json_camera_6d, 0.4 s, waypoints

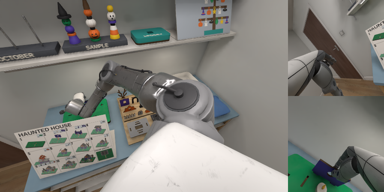R -480 48 863, -13 37 92, -30 -90 32, 0, tips 17 43 134, 18 58 135, 7 48 68, -12 47 60. L -583 457 294, -40 42 82, 75 66 2, 104, tips 9 10 133, 25 -112 135, 6 -113 135, -11 -113 131. Base. Head -58 47. Camera 1570, 0 -68 -73
{"right": {"position": [-0.480, 0.048, 0.863], "rotation": [-0.945, 0.235, -0.228, -0.300, -0.899, 0.318], "gripper": 0.000, "thumb": [0.017, 0.043, 0.134], "index": [0.018, 0.058, 0.135], "middle": [0.007, 0.048, 0.068], "ring": [-0.012, 0.047, 0.060]}, "left": {"position": [-0.583, 0.457, 0.294], "rotation": [0.532, -0.618, 0.579, 0.748, 0.663, 0.020], "gripper": 0.104, "thumb": [0.009, 0.010, 0.133], "index": [0.025, -0.112, 0.135], "middle": [0.006, -0.113, 0.135], "ring": [-0.011, -0.113, 0.131]}, "base": [0.000, 0.000, 0.000], "head": [-1.014, 0.821]}

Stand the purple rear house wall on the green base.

{"right": {"position": [-0.482, 0.042, 0.866], "rotation": [-0.945, 0.242, -0.219, -0.318, -0.839, 0.443], "gripper": 0.000, "thumb": [0.021, 0.074, 0.119], "index": [0.024, 0.028, 0.119], "middle": [0.007, 0.048, 0.068], "ring": [-0.011, 0.046, 0.060]}, "left": {"position": [-0.583, 0.457, 0.294], "rotation": [0.532, -0.618, 0.579, 0.748, 0.663, 0.020], "gripper": 0.104, "thumb": [0.009, 0.010, 0.133], "index": [0.025, -0.112, 0.135], "middle": [0.006, -0.113, 0.135], "ring": [-0.011, -0.113, 0.131]}, "base": [0.000, 0.000, 0.000], "head": [-1.013, 0.821]}
